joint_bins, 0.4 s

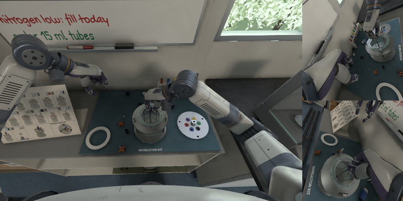R joints 47 29 -50 120 59 -80 11, 443 -2 994, -3 6 -100, 49 87 4, 0, tips 15 43 123, 24 52 126, 6 49 124, -10 43 56, -22 42 51. L joints 48 56 -26 121 82 -87 1, 472 217 1096, 1 0 -100, -65 76 -1, 21, tips 14 -22 124, 15 -72 126, 6 -44 74, -10 -40 66, -22 -39 60. Torso joints 732. Base. Head 0 50. Camera 127 0 1439, 64 0 -77, 0 -100 0

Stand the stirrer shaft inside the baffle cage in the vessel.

121 130 125 126 123 135 124 0 128 128 128 128 128 128 128 128 128 128 128 128 128 128 128 128 128 128 128 128 128 128 56 128 128 128 128 128 128 128 128 128 128 128 128 128 128 128 128 128 128 128 128 128
